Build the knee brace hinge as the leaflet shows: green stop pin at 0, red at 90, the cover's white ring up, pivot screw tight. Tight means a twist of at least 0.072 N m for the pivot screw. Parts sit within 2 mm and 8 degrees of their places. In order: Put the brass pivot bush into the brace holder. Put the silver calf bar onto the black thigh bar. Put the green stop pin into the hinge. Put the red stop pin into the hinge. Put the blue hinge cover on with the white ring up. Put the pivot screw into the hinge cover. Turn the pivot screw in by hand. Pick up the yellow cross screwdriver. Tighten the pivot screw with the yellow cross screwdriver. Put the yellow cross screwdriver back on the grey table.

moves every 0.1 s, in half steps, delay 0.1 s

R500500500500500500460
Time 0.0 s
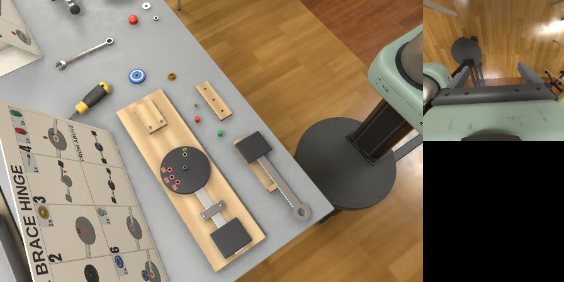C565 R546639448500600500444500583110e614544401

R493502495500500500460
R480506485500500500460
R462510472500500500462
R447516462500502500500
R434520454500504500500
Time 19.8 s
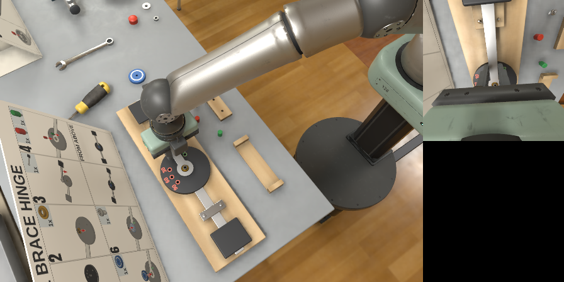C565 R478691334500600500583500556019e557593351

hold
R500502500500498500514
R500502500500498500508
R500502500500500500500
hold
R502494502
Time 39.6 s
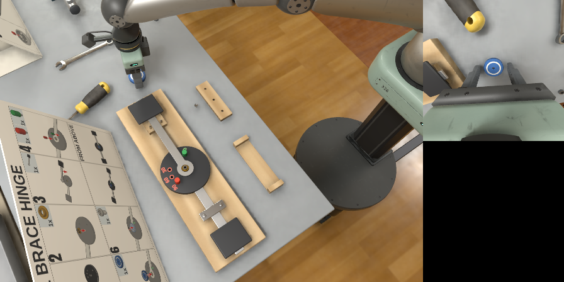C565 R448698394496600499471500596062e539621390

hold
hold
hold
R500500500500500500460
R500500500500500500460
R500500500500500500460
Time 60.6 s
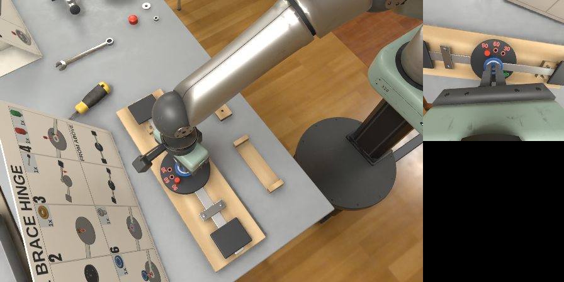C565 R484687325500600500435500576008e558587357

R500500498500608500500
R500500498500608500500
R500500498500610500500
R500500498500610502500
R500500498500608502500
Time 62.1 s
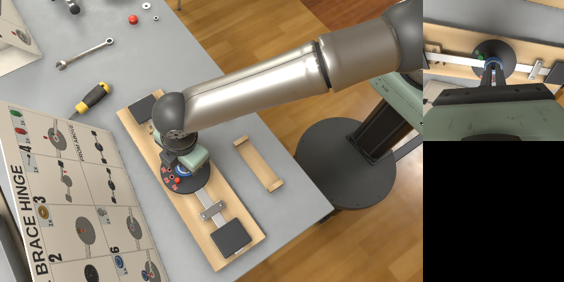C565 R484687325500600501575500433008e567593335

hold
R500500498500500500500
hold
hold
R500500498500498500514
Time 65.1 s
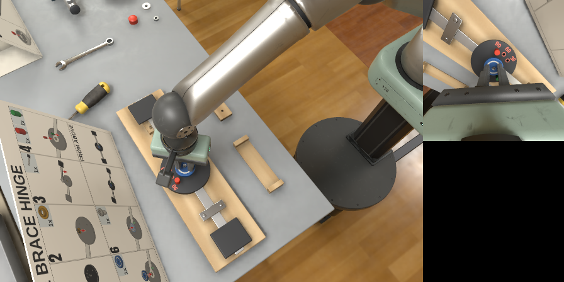C565 R484687324500600500400500507017e555588362

R500500500500392500500
R500500500500392500500
R500500500500392500500
R500500500500392498500
R500500500500400498500
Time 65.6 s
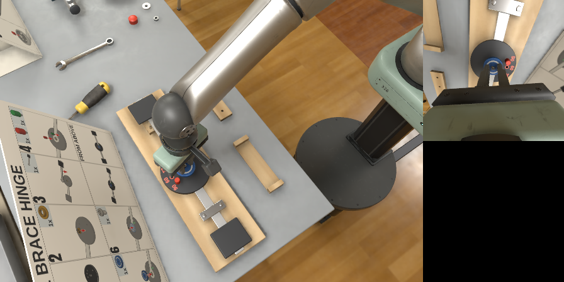C565 R484687325500600500436500423017e552590370

R498500500498438500500
R500500500
R500500500500496500500
hold
hold
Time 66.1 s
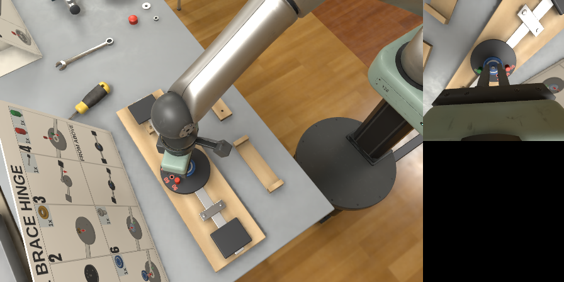C565 R484687325501600500480500402017e551591373

R500502500500502500483
hold
hold
hold
R500500498500508500500
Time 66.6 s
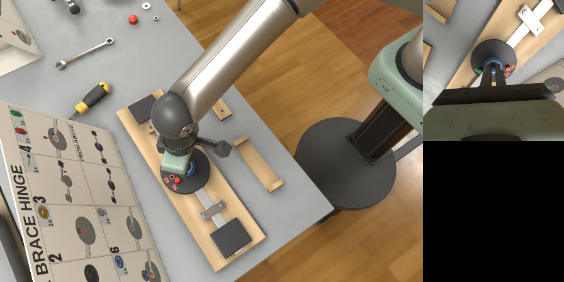C565 R484687325501600501479501402008e551592373

R500500498500546500500
R500500498500586500500
R500500498500606502500
R500500498500610502500
R500500498500608500500
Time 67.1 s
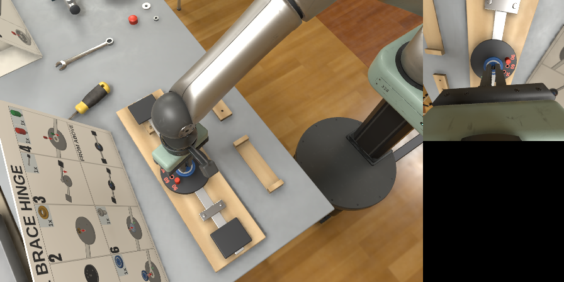C565 R484687325500600500431500428008e552590369

R500500498500608500500
R500500498500610500500
R500500498500610500500
R500500498500610500500
R500500498500610500500
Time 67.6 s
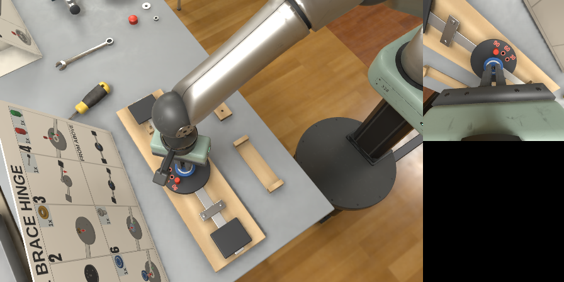C565 R484687325500600500406500533008e556588362

R500500498500610500500
R498500498500608500500
R498500498500608502500
R498500498500608502500
R498500498500608500500
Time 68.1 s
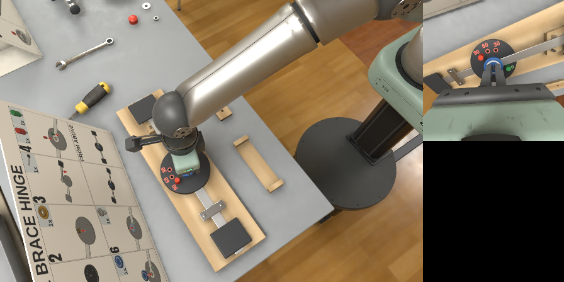C565 R484687325500600500471500596008e559587354

R498500498500610500500
R498500498500610502500
R498500498500608502500
R498500500500608500500
R498500500500608500500
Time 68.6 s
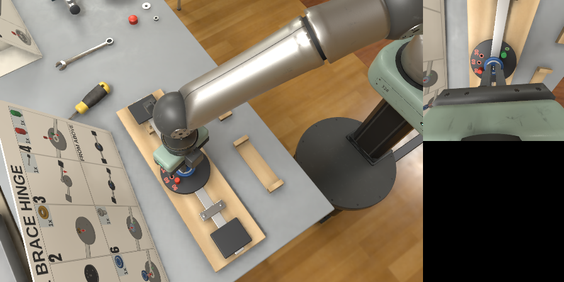C565 R484687325500600500568500573008e562588346

R498500500500608502500
R500500500500610502500
R500500500500610500500
R500500500500608500500
R500500500502608500500
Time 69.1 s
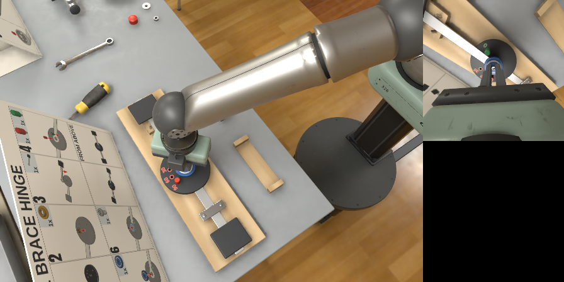C565 R484687325500600500595500468008e565591339

R500500500502602500500
R500500500500564500500
hold
hold
hold
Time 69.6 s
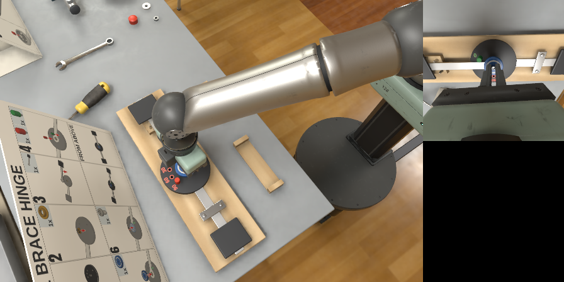C565 R484687325500600500561500421008e567594335

R500500498500500500515
R500500498500500500509
R500500500
hold
R500500502500476500500
R500500500500432500500
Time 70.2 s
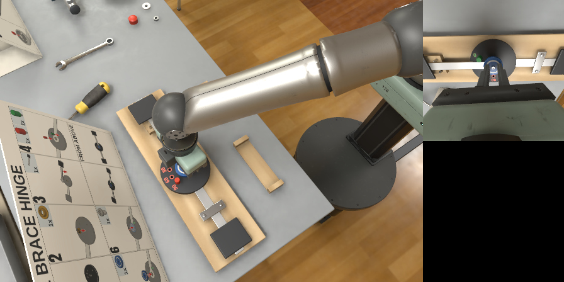C565 R484687325500600500561500421017e567594335

R500500500500400500500
R500500500500392500500
R500498500500392500500
R500500500500390500500
R500500500500390500500
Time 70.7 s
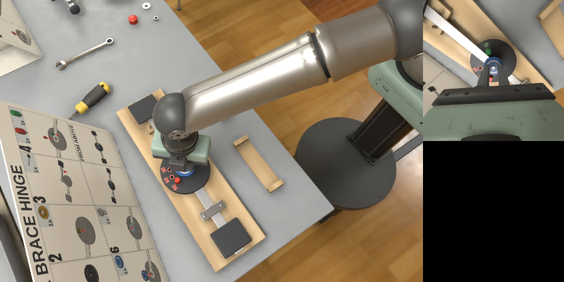C565 R484687325500600500600500495017e565590340

R500500500500392500500
R500500500500392500500
R500500500500392498500
R500500500500390498500
R500500500500392500500
